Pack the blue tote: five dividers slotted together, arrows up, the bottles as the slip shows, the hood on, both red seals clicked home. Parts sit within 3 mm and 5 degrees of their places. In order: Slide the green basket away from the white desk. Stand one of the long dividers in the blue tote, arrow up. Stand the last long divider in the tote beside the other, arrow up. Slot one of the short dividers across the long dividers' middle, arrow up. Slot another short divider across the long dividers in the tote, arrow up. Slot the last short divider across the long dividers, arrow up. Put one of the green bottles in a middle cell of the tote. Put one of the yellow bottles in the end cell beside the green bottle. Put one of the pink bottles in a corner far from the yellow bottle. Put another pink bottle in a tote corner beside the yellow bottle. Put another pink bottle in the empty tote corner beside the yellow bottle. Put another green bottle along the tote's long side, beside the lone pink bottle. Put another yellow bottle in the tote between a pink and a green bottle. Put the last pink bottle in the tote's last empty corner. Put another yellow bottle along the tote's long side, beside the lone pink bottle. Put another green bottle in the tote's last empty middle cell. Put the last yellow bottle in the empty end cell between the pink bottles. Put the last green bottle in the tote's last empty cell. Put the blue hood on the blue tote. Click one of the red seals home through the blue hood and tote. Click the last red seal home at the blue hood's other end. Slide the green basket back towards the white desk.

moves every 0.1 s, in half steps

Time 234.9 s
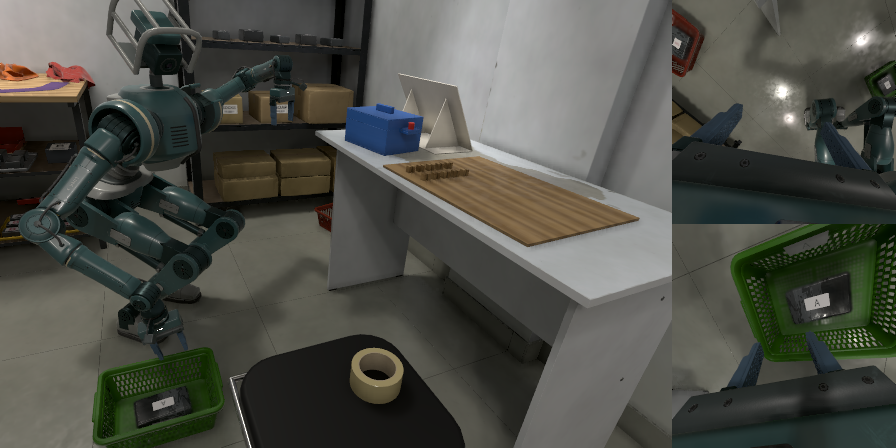C525 R399720480521597509411523461060e327622482 L459586659500600500454500411110e413554714

R500532500e497538495 L500532500e501538497
R500524500e497528495 L500524500e501530497
R500518500e499520498 L500518500e500520500
R500510500 L500510500
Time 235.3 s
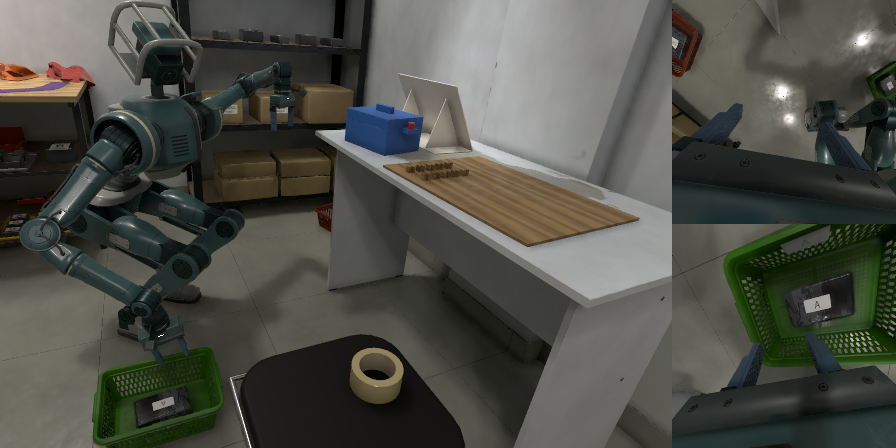C525 R399726480521597509411523461060e326629482 L459591659500600500454500411110e413560714

hold
hold
hold
hold
R470496486500500500504
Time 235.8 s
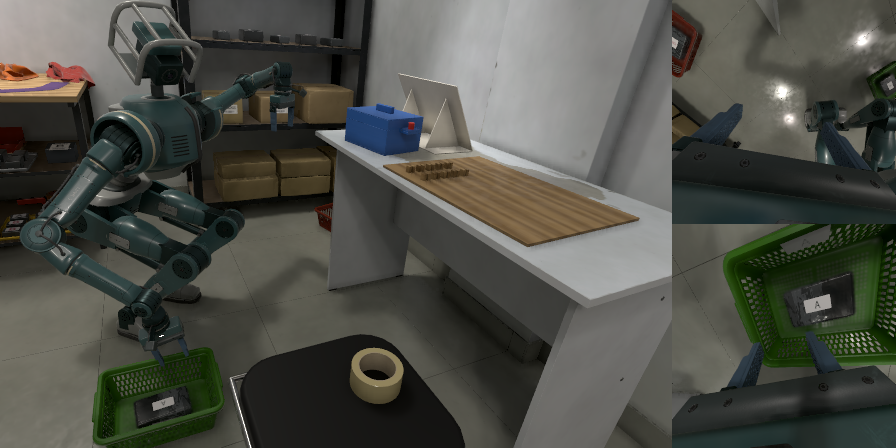C525 R399726480521597509411523461060e326629482 L459592659500600500454500411110e413560714

R438494471
R415500461
R408510457
R402514454
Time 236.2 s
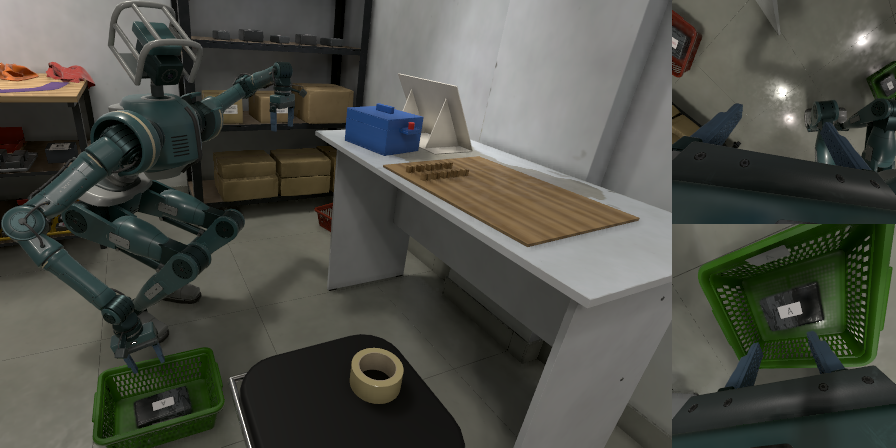C525 R381727471521597509411523461064e319620479 L459592659500600500454500411110e413561714

R402512454
R401512456
R403514455498500501500
R407522458
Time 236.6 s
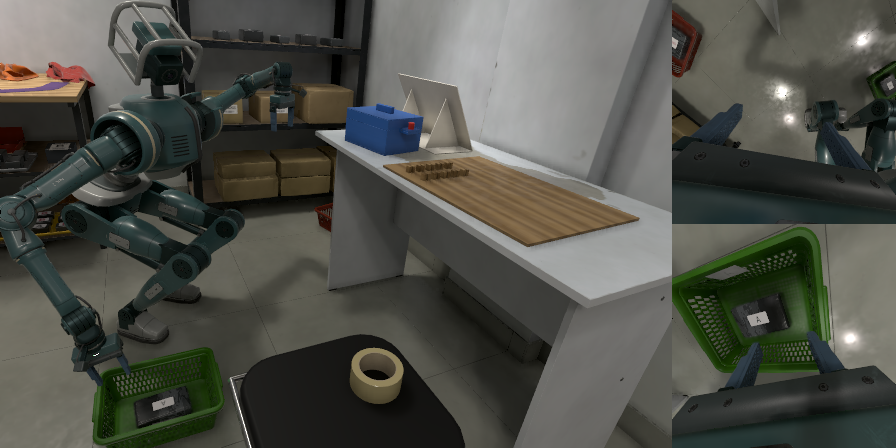C525 R360729462521597509410522461064e314613479 L459592659500600500454500411110e413561714

R417532462
R439544473
R465550484
R487554496
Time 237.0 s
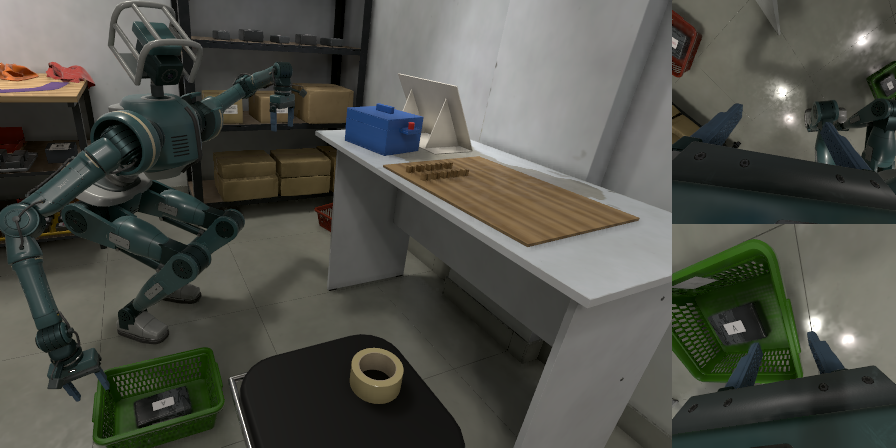C525 R350737457521597509411523462064e313621486 L459592659500600500454500411110e413561714

R498558501
R508558503
R510556506
R512552505
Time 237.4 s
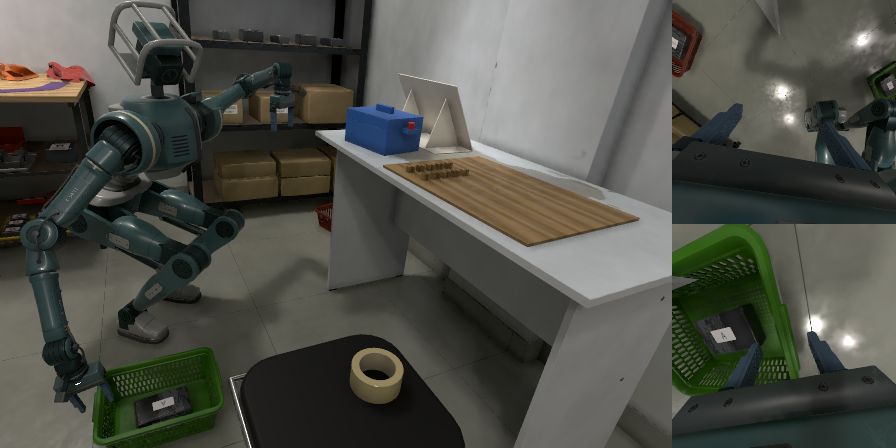C525 R351750457521597509411523461064e320633490 L459592659500600500454500411110e413561714

R509546504500500500460
R506530504500502500460
R501512502500502500460
R500502500498500501460
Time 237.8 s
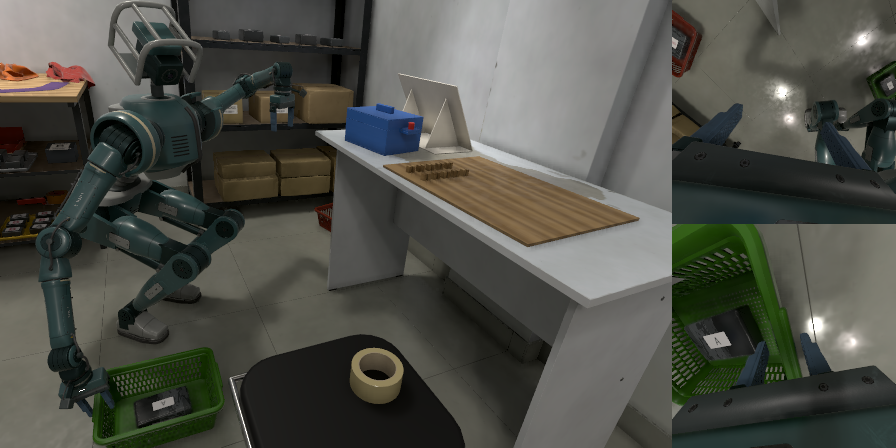C525 R352755458521597509410523462040e327639492 L459592659500600500454500411110e413561714

R500500500499500503460
R500500500501500502464
hold
hold
hold
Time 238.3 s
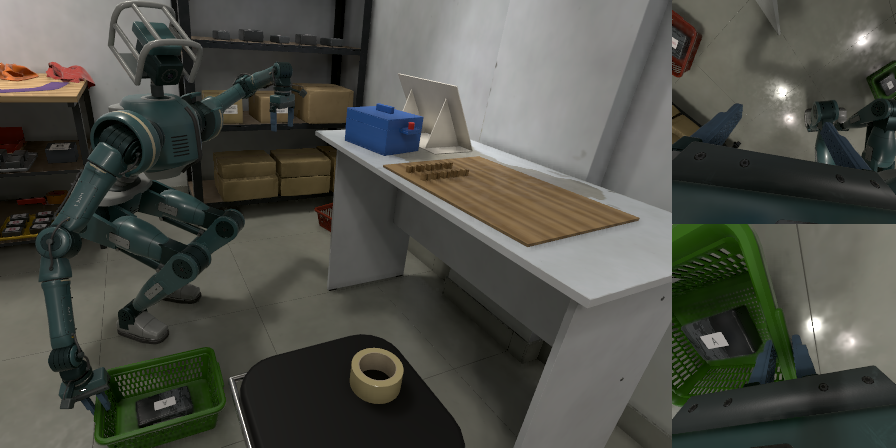C525 R352755458520598509410522462023e327639492 L459592659500600500454500411110e413561714

R511498503
R524498508499500498500
R542498517
R557498523
